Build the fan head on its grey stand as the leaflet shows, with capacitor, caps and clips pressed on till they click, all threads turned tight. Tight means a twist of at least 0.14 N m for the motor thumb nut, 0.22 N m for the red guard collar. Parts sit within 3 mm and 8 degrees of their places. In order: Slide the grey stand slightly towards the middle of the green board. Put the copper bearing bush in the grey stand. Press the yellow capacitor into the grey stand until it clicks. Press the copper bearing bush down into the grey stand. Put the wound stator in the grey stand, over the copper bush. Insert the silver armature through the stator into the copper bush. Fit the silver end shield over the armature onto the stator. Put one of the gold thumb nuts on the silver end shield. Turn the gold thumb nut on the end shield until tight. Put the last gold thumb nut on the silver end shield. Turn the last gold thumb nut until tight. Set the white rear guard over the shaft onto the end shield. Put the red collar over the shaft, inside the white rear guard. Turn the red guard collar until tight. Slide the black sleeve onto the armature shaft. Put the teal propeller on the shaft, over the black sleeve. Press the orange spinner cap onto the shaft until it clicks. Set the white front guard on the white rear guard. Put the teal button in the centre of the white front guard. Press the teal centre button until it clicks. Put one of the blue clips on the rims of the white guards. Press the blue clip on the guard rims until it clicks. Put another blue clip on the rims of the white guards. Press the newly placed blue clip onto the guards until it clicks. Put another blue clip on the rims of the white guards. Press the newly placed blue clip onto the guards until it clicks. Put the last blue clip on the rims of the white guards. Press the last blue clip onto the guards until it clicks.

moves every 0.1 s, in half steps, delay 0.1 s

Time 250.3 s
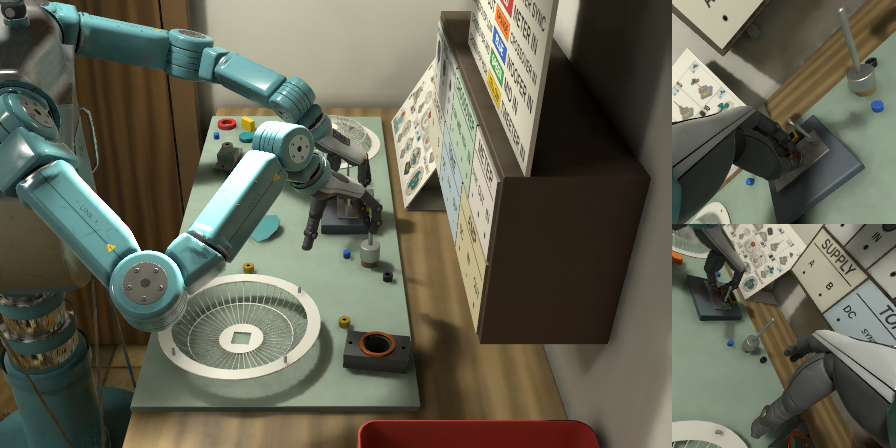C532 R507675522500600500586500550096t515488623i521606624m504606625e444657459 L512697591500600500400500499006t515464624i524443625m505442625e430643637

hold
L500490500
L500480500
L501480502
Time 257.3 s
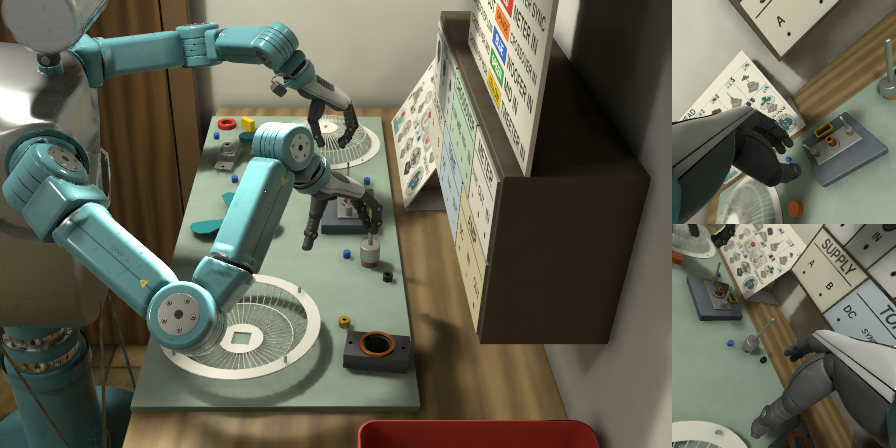C532 R507675522500600500586500550096t515488623i521606624m504606625e455670460 L501674610501600500401501484026t515474624i523433625m506433625e430645661

L443502592499478503500e445506568
L443502592499478503500e440504567
L443500592501480502500
L444500593501480502500
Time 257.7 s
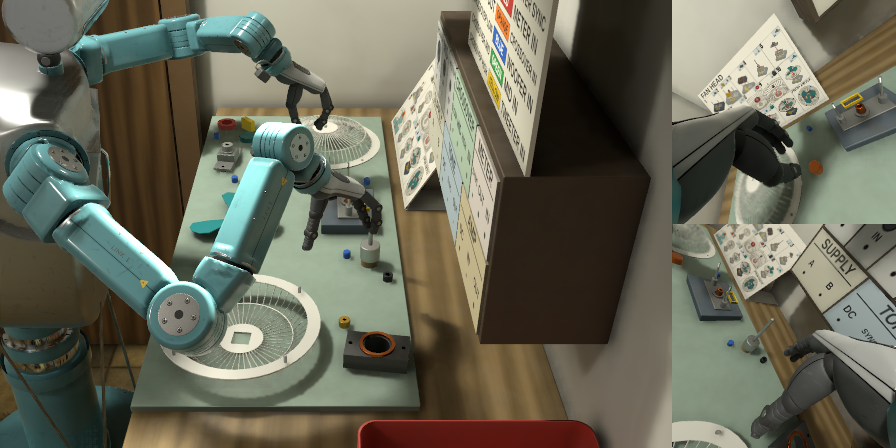C532 R507675522500600500586500550096t515488623i521606624m504606625e456670460 L489675629500600499405500469026t515474624i524433625m506432625e417646675

L443500592501478502500
L443502592501478502500
L443500592500478500500
L443500592500478500500e421492538
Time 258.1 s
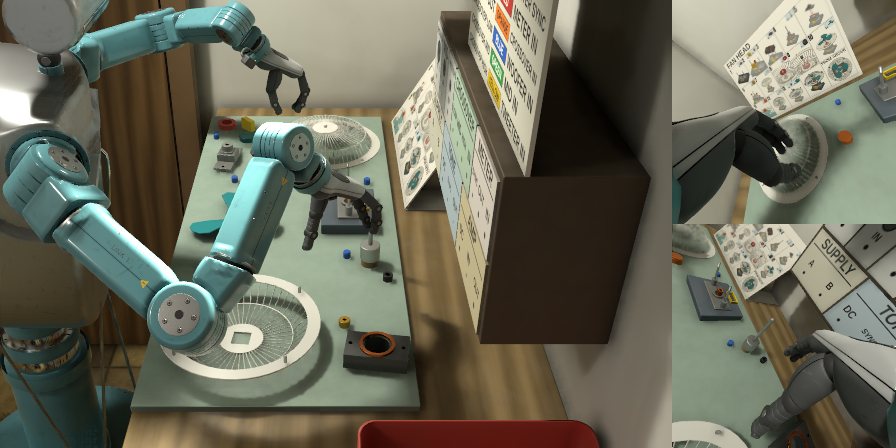C532 R507675522500600500586500550096t515488623i521606624m504606625e456670460 L476675649501600499411500454026t515474624i524433625m506432625e402646686

L443500592501480502500e417488535
L443500592501480502500e418490528
L445502591501478502500e418492524
L446502592500478500500
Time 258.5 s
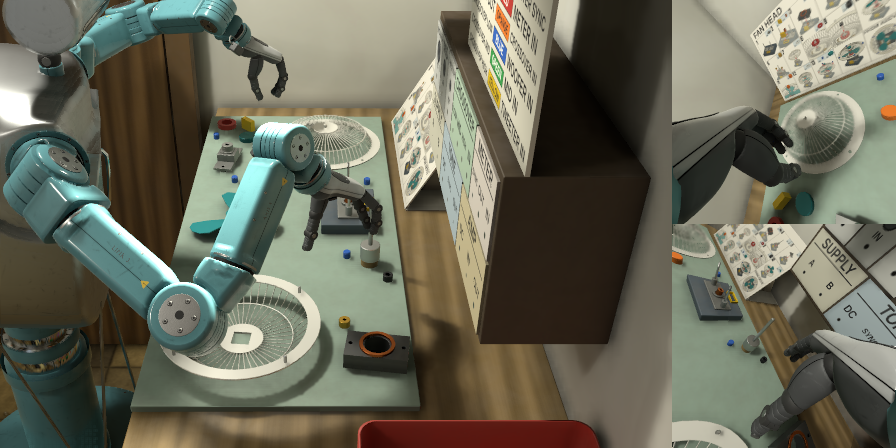C532 R507675522500600500586500550096t515488623i521606624m504606625e456670460 L464675669500600500419500441026t515474624i524433625m506432625e384644692

L445506591500480500500
L450526582500482500500
L457548569501484502500
L470562547501488502500
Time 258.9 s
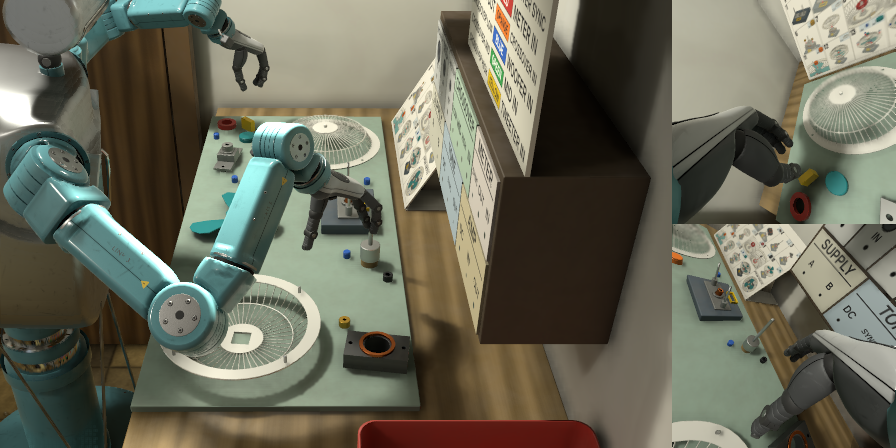C532 R507675522500600500586500550096t515488623i521606624m504606625e456670460 L454680687500600499428500430026t515474624i524433625m506432625e367644694

L486564525500494500500
L496552509
L499534503
L500516500
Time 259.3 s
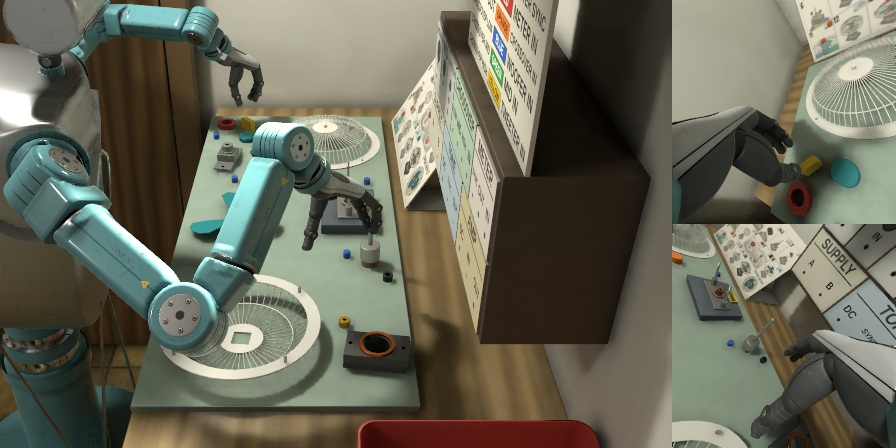C532 R507675522500600500586500550096t515488623i521606624m504606625e456670460 L452691690500600499430500428026t515474624i524433625m506432625e364645694

hold
hold
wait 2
L499506498
L499514498
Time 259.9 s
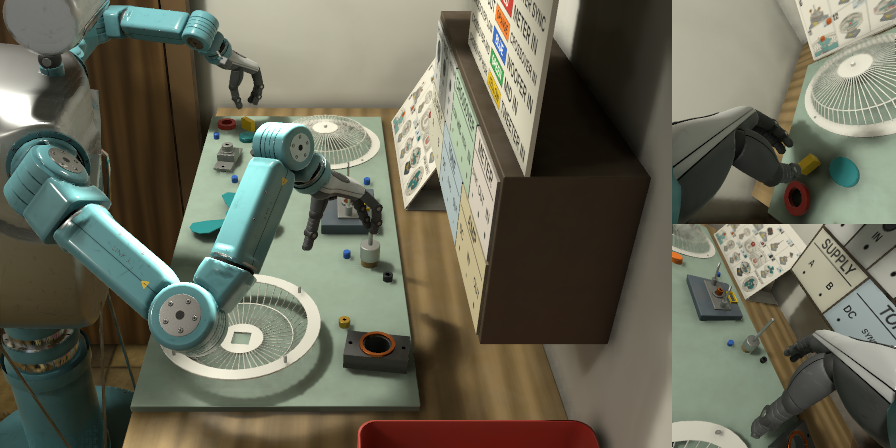C532 R507675522500600500586500550096t515488623i521606624m504606625e456670460 L452692690500600499430500429026t515474624i524433625m506432625e364645694

L499526498
L502536499
L501542497
L502542499
